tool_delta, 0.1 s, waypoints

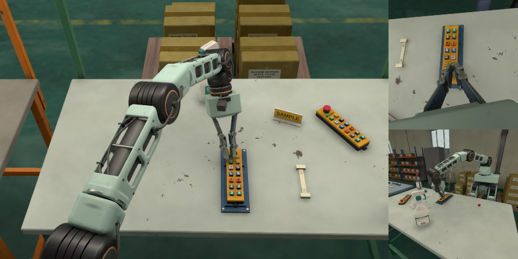R 74 1026 857, 12 86 -50, -97 0 -23, 9. Base. Camera 1085, -2 73 68, 100 3 0

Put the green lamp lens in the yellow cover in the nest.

R500500501500499501507 B500500500
